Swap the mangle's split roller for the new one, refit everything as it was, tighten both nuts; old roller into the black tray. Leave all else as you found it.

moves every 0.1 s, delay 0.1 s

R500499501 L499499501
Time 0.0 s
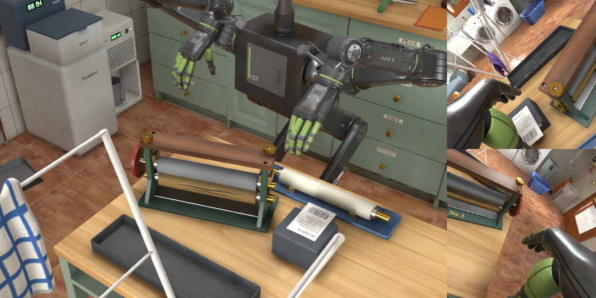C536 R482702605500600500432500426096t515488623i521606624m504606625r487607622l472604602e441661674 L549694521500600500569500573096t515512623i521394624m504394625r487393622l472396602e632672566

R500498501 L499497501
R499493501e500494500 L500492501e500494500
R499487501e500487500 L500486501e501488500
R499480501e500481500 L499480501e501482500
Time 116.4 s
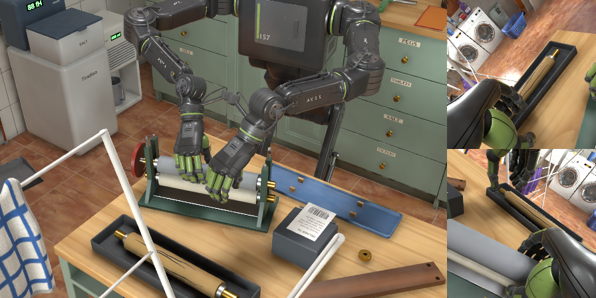C536 R490730533527596491474499403055t515513624i521583625m504582625r488581621l472584609e440668623 L502713497500600500581500558039t515480625i521427626m504426625r488426622l473423609e587667550

Ri500497500m500498500
R500501502r500498500
R500501502
R500501501r500499500e501499499
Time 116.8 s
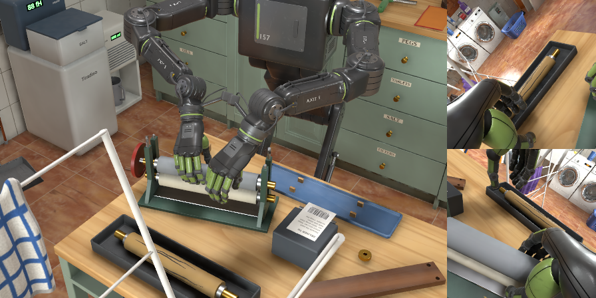C536 R489731533527596492474499404053t515513624i521581625m504581625r488581621l472583609e440668623 L501714497500600500581500558039t515480625i521427626m504426625r488426622l473423609e586667550

R500502501e501499499
R501501501
R501501501
hold
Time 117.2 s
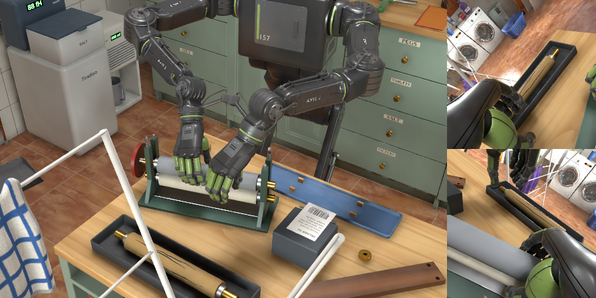C536 R489732533527596492474499404053t515513624i521581625m504581625r488581621l472583609e440668623 L502714497500600500581500558039t515480625i521427626m504426625r488426622l473423609e586667550

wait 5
R500500501
hold
hold
hold
R501492501
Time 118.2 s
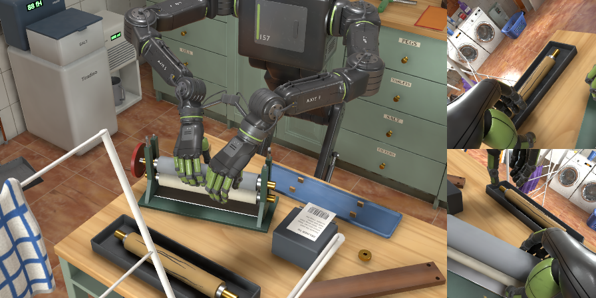C536 R489732533527596492474499404053t515513624i521581625m504581625r488581621l472583609e440668623 L502714497500600500581500558039t515480625i521427626m504426625r488426622l473423609e586667550

R501484501
R500475501
R500469502500499500500
R501465503500496501500e499481502
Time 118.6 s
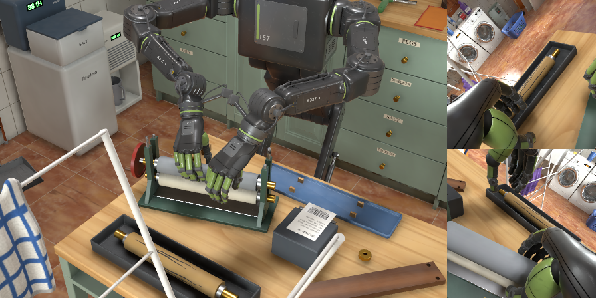C536 R489725533527596492474499403053t515513624i521581625m504581625r488581621l472583609e440663624 L501714497500600500581500558039t515480625i521427626m504426625r488426622l473423609e586667550

R501465504500493502500t500505500i500495500m500495500r500495500l500495500e499479503
R501474508500488503500
R501487513501484505500i500495500m500495500r500495500l500495500
R500495517500482506500t499500500i500501500m500501500r500497500l500497500
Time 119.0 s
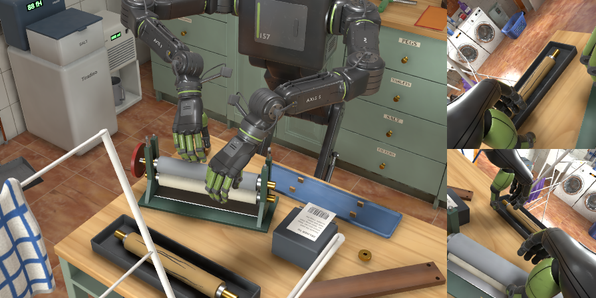C536 R489713535524597495487499401045t515517624i521577625m504576625r488577621l472579609e438657626 L502714497500600500581500558039t515480625i521427626m504426625r488426622l473423609e586667550

R500501521500482506500t500510499i500495500m500498500
R500506524500482505500t500503500i500498500
R501508524499482505500t501512498i500493499m500496499
R501509525498482505500t500497500i500501500m500499500 L501499507
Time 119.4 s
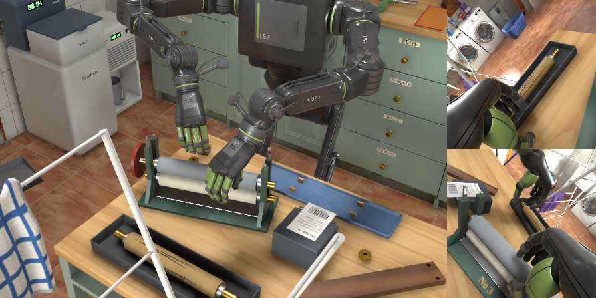C536 R489714543517599500511498401037t515522624i521573625m504575625r488574621l473577609e435657630 L501714497500600500581500558039t515480625i521427626m504426625r488426622l473423609e586666550

R501508525498483505500t500496501 L502499515500501500500
R500508526498482505500e492501514 L503498527500504500500
R500508526498482505500e493502513 L504498538500508501500
R501508526498482505500 L505499547500510501500
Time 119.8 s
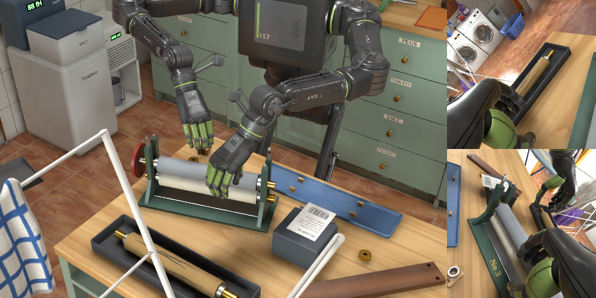C536 R488719555508600500540497409039t515520625i521574625m504574625r488574621l473576609e429659639 L502713505500600500584500555039t515480625i521426626m504426625r488426622l473423609e594667549

R501509526497482505500 L505499552500511500500
R500509525497482504500 L505499554500512500500
R500509525497482504500 L505499554500512501500
R500509526496482504500 L505499553501512500500
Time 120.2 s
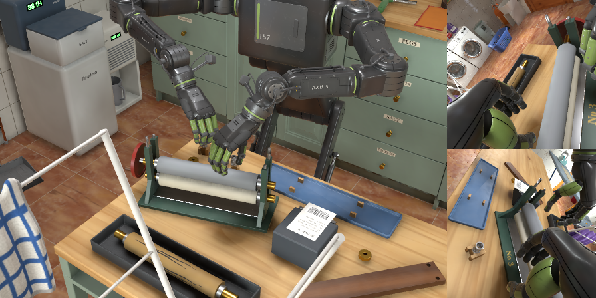C536 R488723566502600496564496423040t515519625i521574625m504574625r488574621l473576609e426663646 L504713527499600499592502540039t515480625i521426626m504426625r488426622l473423609e603667549

R500508526496483503500 L506499553501511500500
R500509526496482503500 L506499554501511500500e508498500
R500509526496482503500e495507517 L505499554501512500500
R500509526496482503500e495505517 L505501549501512500500
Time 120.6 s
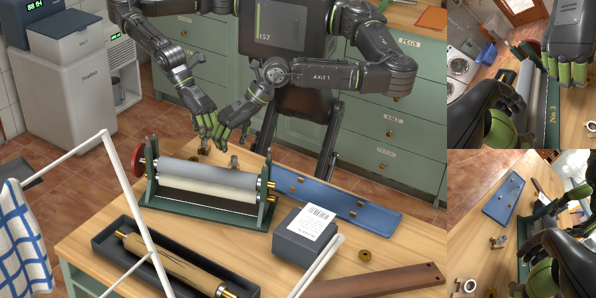C536 R487726575499600490580495440040t515519625i521574625m504574625r488574621l473576609e424666652 L506713547498600499597502526039t515480625i521426626m504426625r488426622l473423609e607667550

R500508525495482502500e496504517 L504506543500511501500
R500512525495483502500 L504519532500510500500
R500512522495484501500 L502529520501508500500
R500513514497489501500 L502537509501504500500
